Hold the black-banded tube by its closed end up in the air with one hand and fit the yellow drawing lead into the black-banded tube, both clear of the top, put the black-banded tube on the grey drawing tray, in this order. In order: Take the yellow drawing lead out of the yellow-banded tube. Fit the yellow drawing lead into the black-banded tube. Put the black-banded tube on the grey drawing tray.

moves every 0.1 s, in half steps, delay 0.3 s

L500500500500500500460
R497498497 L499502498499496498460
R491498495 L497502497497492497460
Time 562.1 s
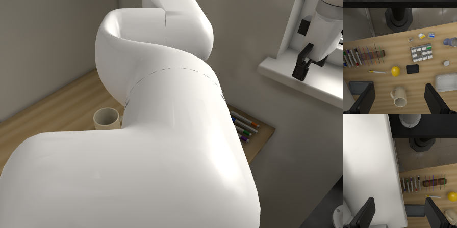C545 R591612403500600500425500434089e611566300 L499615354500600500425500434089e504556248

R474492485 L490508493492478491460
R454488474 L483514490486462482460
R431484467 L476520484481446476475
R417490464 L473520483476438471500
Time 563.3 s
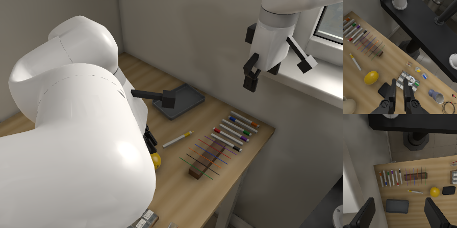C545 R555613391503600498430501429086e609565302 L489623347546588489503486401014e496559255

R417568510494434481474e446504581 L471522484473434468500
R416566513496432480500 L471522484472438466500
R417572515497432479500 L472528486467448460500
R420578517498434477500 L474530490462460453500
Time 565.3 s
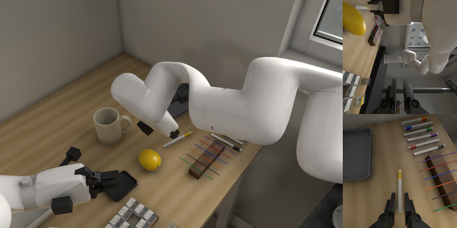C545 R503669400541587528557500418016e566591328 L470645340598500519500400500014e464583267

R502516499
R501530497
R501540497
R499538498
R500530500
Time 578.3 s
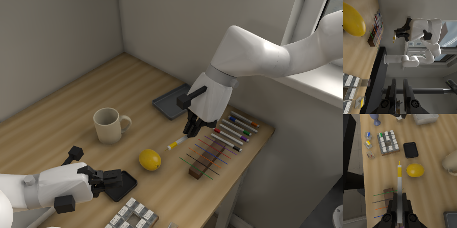C545 R516647380461587468437500578009e620554343 L471645341598500519500400500014e464583268

hold
hold
hold
L504502505
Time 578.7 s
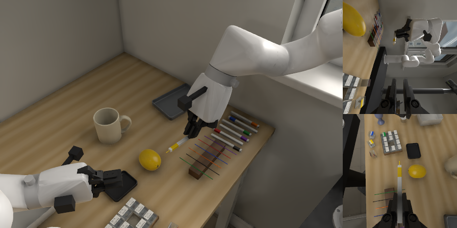C545 R516647379462587467434500575009e620554343 L471645341598500519500400500014e464583268

L515506513
L536514532
L556520548
L567522558
L566522561
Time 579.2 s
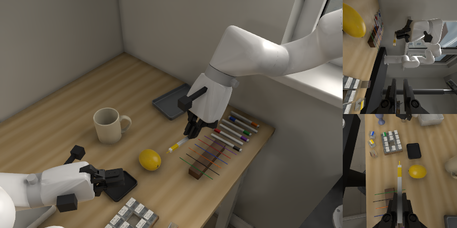C545 R516647379462587467434500575009e620554343 L472646343598500519500400500014e464583268

L558516553
L550508544
L536502532
L529502527
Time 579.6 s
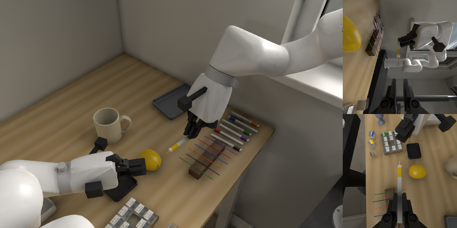C545 R516647379462587467434500575009e619554343 L487651355598499519499400500014e468585274

L521502517
L510500509
L503500503500498500500
hold
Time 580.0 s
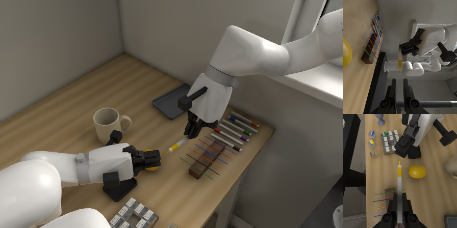C545 R516647379462587467434500575009e620554343 L493651361598500519500400500014e470586276

hold
L500498500
hold
hold
hold
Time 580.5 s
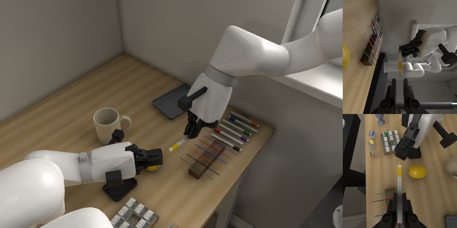C545 R516647379462587467434500575009e620554343 L493651361598500520500400500014e470585276

L506500504
L512498508501498502500
L520498511
L518496512
L516500511
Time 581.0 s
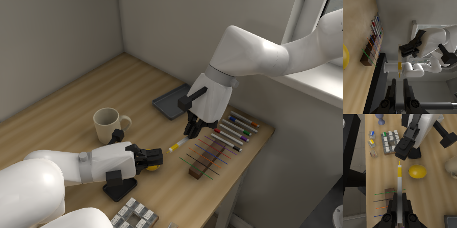C545 R516647379462587467434500575009e620554343 L494651361598500520500400500014e471585276

L510500509
hold
hold
L500500500
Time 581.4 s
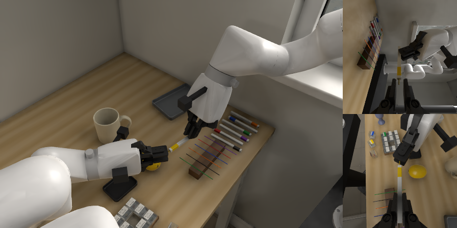C545 R516647379462587467434500575009e620554343 L497650364598500521500400500014e472585276

L500500500500500500486
hold
hold
hold
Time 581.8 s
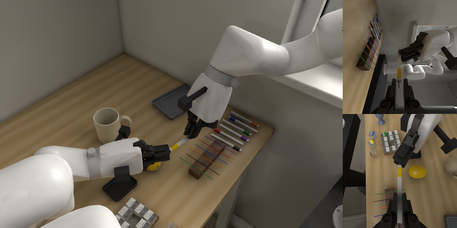C545 R516647379462587467434500575009e620554343 L498650364598500521500400500014e472585277

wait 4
L497500499
L493500494
L482500484
L470500472
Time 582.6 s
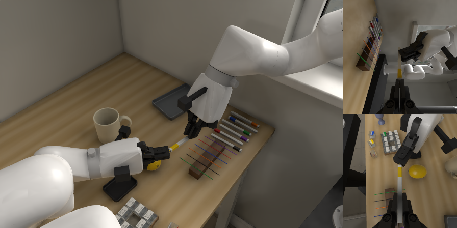C545 R516647379462587467434500575009e620554343 L498650364598500521500400500001e472585277

L460500463
L456500460
L454500459e489498490
L453500457
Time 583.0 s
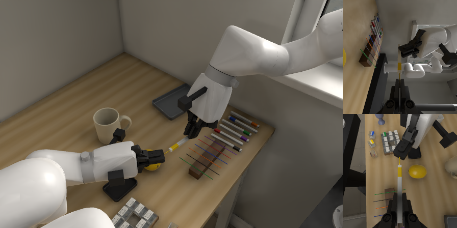C545 R516647379462587467434500575009e620554343 L493650359598501521501400500001e471584274

L453500457
L453500457
L454500459
L456500460
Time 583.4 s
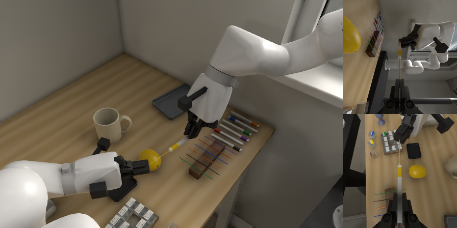C545 R516647379462587467434500575009e620554343 L484650352598500521501400500001e469583273

L467500469
L479500481
L492500492
hold
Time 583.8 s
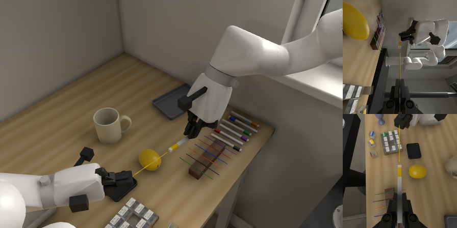C545 R516647379462587467434500575009e620554343 L475650344598501521501400500001e465583269

hold
hold
hold
hold
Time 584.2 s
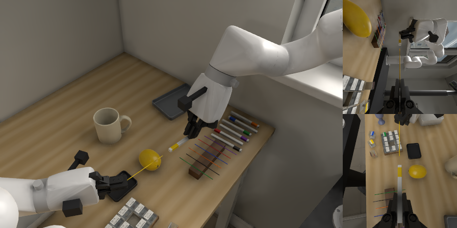C545 R516647379462587467434500575009e620554343 L473650342598500521500400500001e464584269

R499500503500506500500
R498502505500516500500
R495504509500534500500
R492506512500552500500
R492508517500566500500
R492508521502574499500
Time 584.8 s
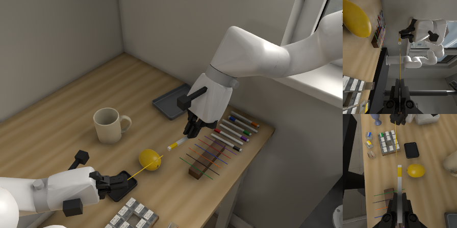C545 R516648380460587470439500580009e620554343 L474651342598500521500400500001e464584269

R490508522502580499500
R488508518502578499500
R490508517503570501500
R489506516503562501500
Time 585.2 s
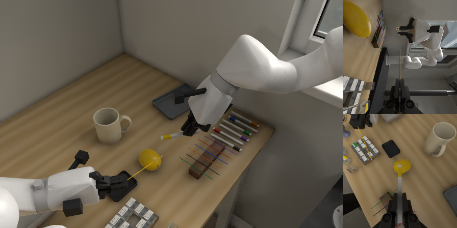C545 R514649384452587490481501598009e622554338 L474650342598500521500400500001e464584269

R490506513501556502500
R491506510501550502500
R491506510501548502500
R491506508498546501500
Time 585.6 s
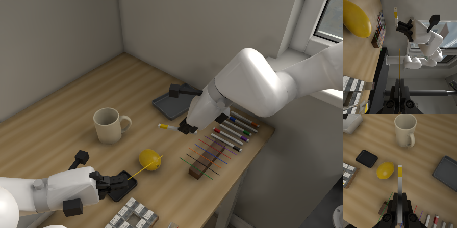C545 R512651387453587516532500595009e621554336 L474651342598500521500400500001e464584269

R493506510497546499500
R494506511497550499500
R492506512500554500500
R491506515502562499500e483510556
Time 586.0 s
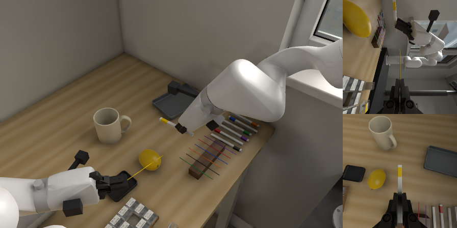C545 R510652389459587529558500581009e620554339 L474650342598500521500400500001e464584269

R490506517502572499500
R490504517500578500500
R489506516500580500500
R491508515501580497500
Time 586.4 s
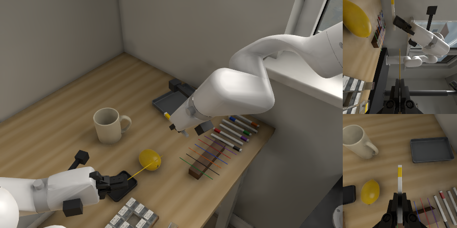C545 R509653392473587542585500553009e617555347 L473651342598500521501400500001e464584269

R493510514501580497500
R492510512501578497500
R491510510499578498500
R491510508499578498500
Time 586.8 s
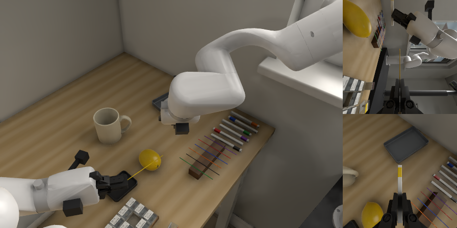C545 R507654396499587550600501500009e608560359 L474650342598500521500400500001e464584269

R491512510499580498500e425564522
R492520508499572498500e430566520
R492530508499564498500
R493550505500546500500
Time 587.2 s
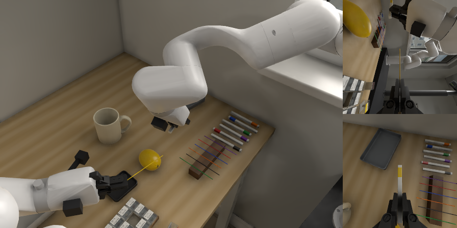C545 R505656398525587542586501448009e594570365 L474650342598500521500400500001e464584269

R496572502500526500500
R500580500500510500500
R499572498500504500500
R497554499
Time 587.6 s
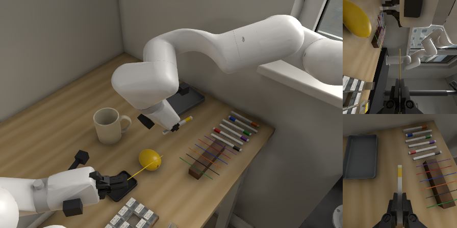C545 R504664400540587529559500419009e582582368 L474651342598500521500400500001e464584269

R500538500
R501520502
R500510500
hold
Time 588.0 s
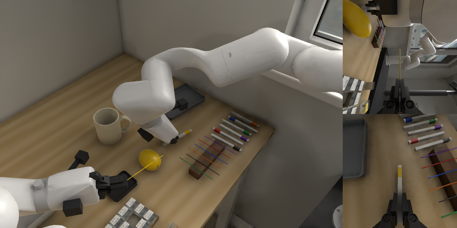C545 R504677400541587528556500417009e578588370 L473651342598500521500400500001e464584269

R500502500500500500510
R500500500500500500505
hold
hold
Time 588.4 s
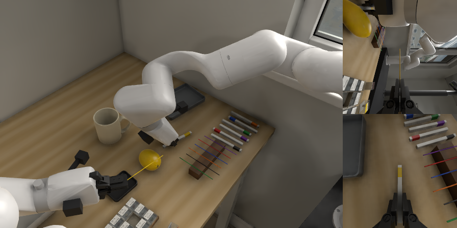C545 R504679400541587528556500417012e578589370 L474650342598500521500400500001e464584269

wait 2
R500494500
R500484500
R501466502e507490501
R504452500500504500500e512486501
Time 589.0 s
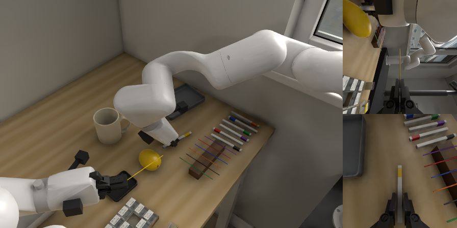C545 R504679400541587528556500417014e578589370 L474650342598500521500400500001e464584269

R517450504500516500500
R532458503500530500500
R552476510499548498500
R567488514499562498500
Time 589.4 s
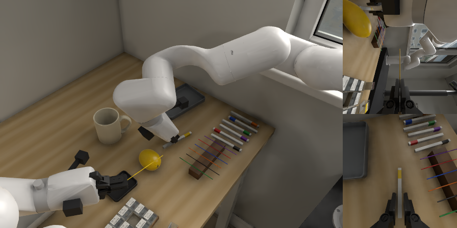C545 R504673400541587528556500417014e579587370 L473651342598500521500400500001e464584269

R575498513499568498500
R578498514500570500500
R577500510498572501500
R575502513497572499500e533464490
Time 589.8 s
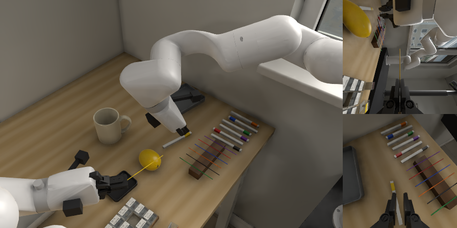C545 R515667402548587512523501403014e585582373 L473651342598500521500400500001e464584269

R575502511497570499500e514456452
R569500509499566498500e501458432
R558502512501556502500e497470443
R542510512501542502500e494484461 L500500500
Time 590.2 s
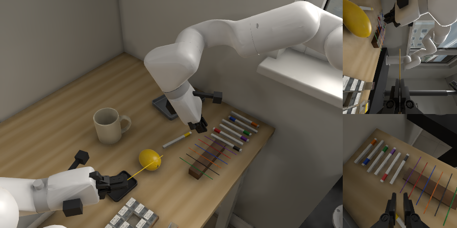C545 R529667404549587491481501402014e591577373 L474651342598500521500400500001e464584269

R525514507500524500500e493494479
R510510502
hold
hold
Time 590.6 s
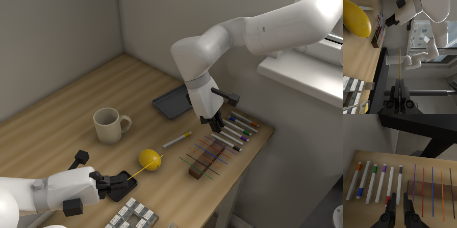C545 R540668405542587473445500417014e591571362 L474650342598500520500400500001e464584269

hold
hold
hold
R500508500501502502500
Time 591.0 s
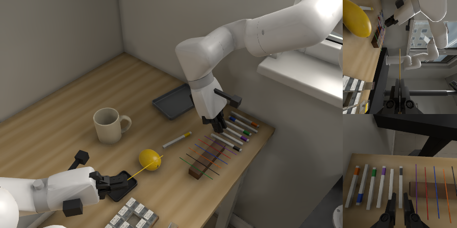C545 R542670406541587471441500419014e590571361 L473650342598500521500400500001e464584269

R499518498
R501530497498504501500
R500536496
R502536499
R499528498
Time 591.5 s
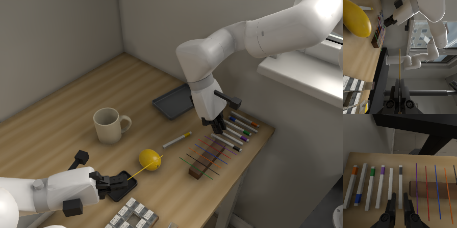C545 R541672405540587471441500420014e590571361 L473650342598500521500400500001e464584269

R498520501
R500512500
R500506500
hold
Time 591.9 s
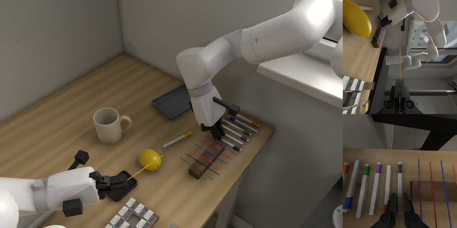C545 R541678405540587470440500420014e588573363 L473650342598500521500400500001e464584269

R500500500500500500486
hold
hold
hold
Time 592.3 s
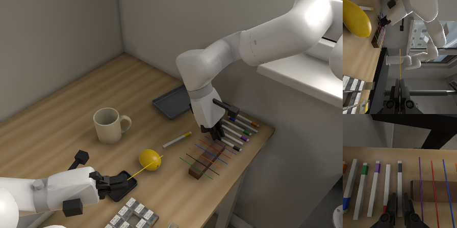C545 R541679405540587470440499420014e587573363 L473650342598500521500400500001e464584269

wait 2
R500494500
R500484500
R498462501501498502500
R497442499501494502500
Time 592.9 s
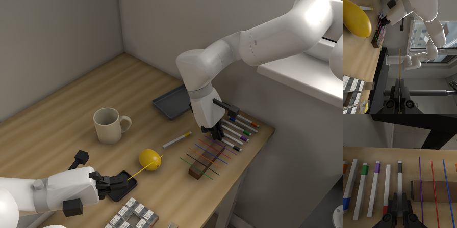C545 R542679405540587470440499420009e587573363 L473650342598500521500400500001e464584269

R497432497502478504500
R496434495502460505500
R492440492505442511500
R490444493506430513500
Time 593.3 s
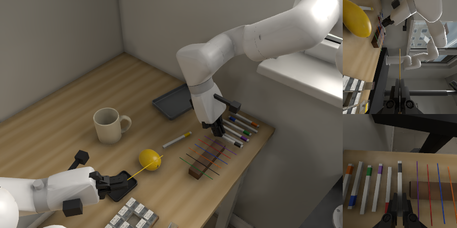C545 R541673405539587471441499419009e590571361 L473650342598500521500400500001e464584269

R490452491505422515500
R490462491504422514500
R490474491502422514500
R487482490497420514500
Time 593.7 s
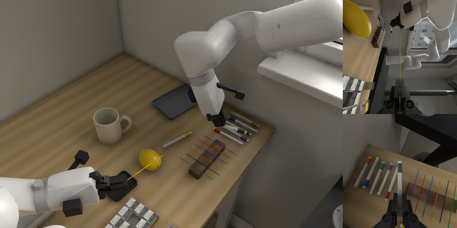C545 R540660404541591487474498404009e596564355 L473650342598500521500400500001e464584269

R489486490497422512500
R489488490495422513500
R488488488496422511500
R489490490494422507500
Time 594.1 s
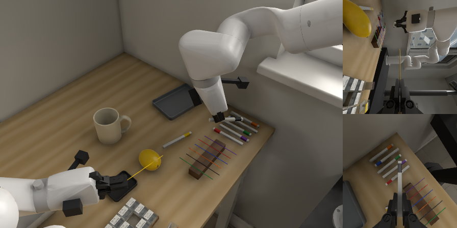C545 R538654402532594508529499404009e606559349 L473650342598500521500400500001e464584269

R488490488493420505500
R489490490493420505500
R489490490495420504500
R487492486497420503500
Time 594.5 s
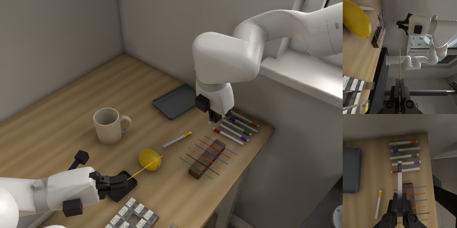C545 R535652400516597519579499439009e616555343 L473650342598500521500400500001e464584269

R488492488498422501500
R488494488498420501500
R488494488501420502500
R490496487503420501500
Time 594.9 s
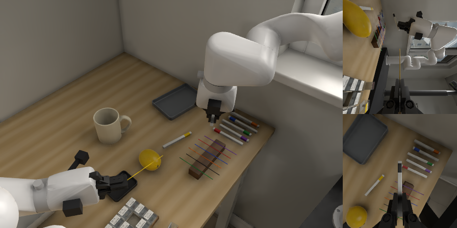C545 R533650398504598522599500483009e621554341 L473650342598500521500400500001e464584269

R488494488503420503500
R488496488504420505500
R489496490505420507500
R490498487505420507500
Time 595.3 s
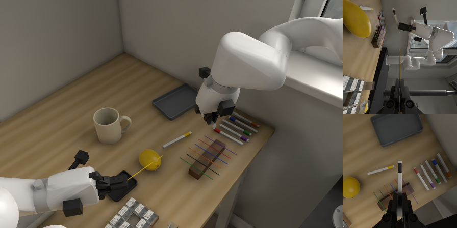C545 R531649395491597521592500538009e625553339 L473650342598500521500400500001e464584269

R488496488504422509500
R488496488503422512500
R487498486504420514500
R489500485502420514500
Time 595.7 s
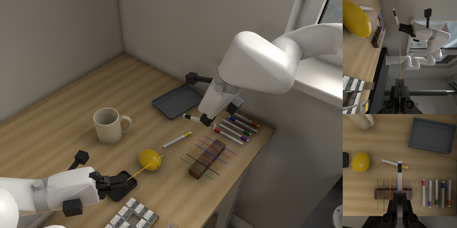C545 R528648393478596515558500582009e629553338 L473650342598500521500400500001e464584269

R489498485500420515500
R489498485498422516500
R489498485496422515500 L501500502
R489500485494424516500 L503500503
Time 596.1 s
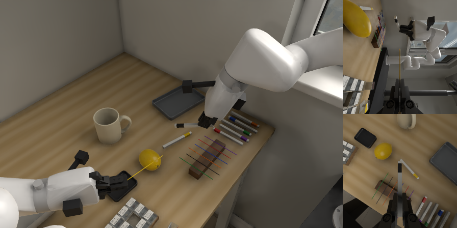C545 R526648390464593499500501600009e630553340 L473650342598500521500400500001e464584269

R486500482493434514500 L507500506
R481500478496448511500 L510500507
R476500476498468505500 L508500509
R475500474 L508500509
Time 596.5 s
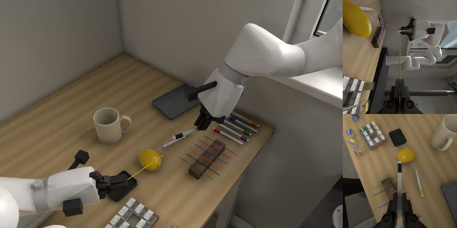C545 R523647386460589476449501586009e625554342 L474651342598500521501400500001e464584269

R480500480498496501500 L508500508
R489500490
hold
R499500498 L500500500
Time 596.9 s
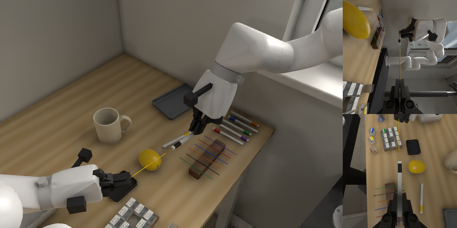C545 R519647382463587467434500575009e621554343 L475650344598500521500400500001e465584269

hold
hold
hold
hold
hold
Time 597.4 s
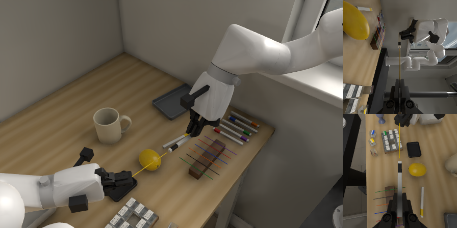C545 R518647381463586466433500575009e620554343 L476651344598500521500400500001e465583269

L502500504
L504502505
L505502507
L506502504
L504500505
L506500504
L504500505
